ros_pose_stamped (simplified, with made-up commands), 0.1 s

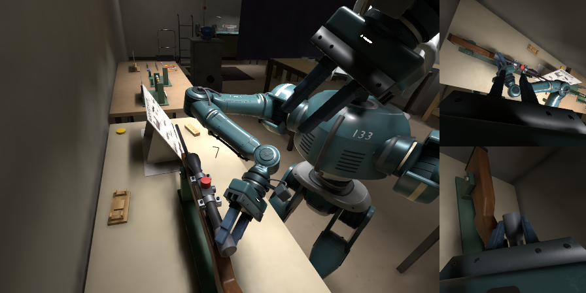R 515 -16 215, 84 24 -50, 54 -23 81, 35. L 454 32 509, 32 -41 -86, -22 -91 35, 30. Base. Camera 727 153 629, -59 -59 -55, -74 67 7
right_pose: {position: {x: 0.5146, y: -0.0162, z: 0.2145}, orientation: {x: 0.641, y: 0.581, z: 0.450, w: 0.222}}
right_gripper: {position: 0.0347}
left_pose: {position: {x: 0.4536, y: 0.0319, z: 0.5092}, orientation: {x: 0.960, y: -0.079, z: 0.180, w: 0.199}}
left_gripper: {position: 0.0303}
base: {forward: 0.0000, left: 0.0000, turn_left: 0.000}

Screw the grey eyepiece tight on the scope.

right_pose: {position: {x: 0.5162, y: -0.0164, z: 0.2138}, orientation: {x: 0.653, y: 0.578, z: 0.442, w: 0.209}}
right_gripper: {position: 0.0501}
left_pose: {position: {x: 0.4539, y: 0.0317, z: 0.5092}, orientation: {x: 0.960, y: -0.079, z: 0.180, w: 0.199}}
base: {forward: 0.0001, left: 0.0002, turn_left: 0.001}
